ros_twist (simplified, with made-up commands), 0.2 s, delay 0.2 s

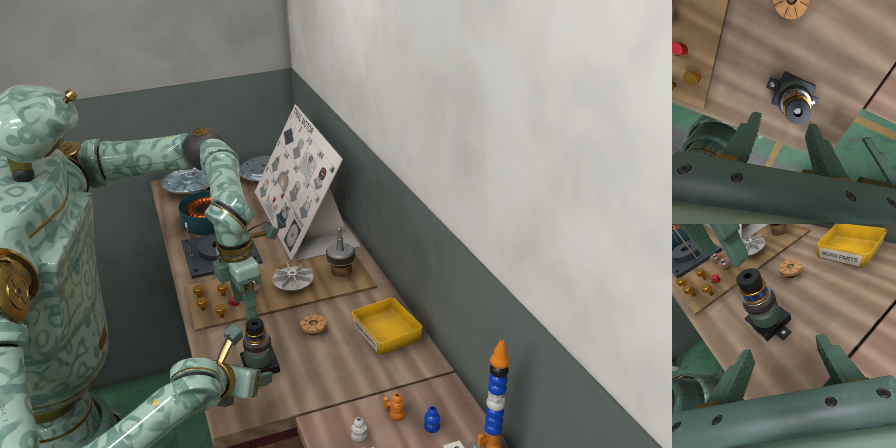R 470 -190 92, 30 74 -60, 93 -37 1, 74. L 469 -54 154, 2 1 -100, 42 -91 -1, 54. Camera 600 -1172 973, 5 86 -50, 100 -8 -4

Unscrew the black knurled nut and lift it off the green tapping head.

right_twist: {linear: {x: 0.000, y: 0.000, z: 0.000}, angular: {x: 0.00, y: 0.00, z: 0.00}}
right_gripper: {position: 0.074}
left_twist: {linear: {x: -0.001, y: 0.000, z: 0.000}, angular: {x: 0.00, y: 0.00, z: -0.35}}
left_gripper: {position: 0.054}
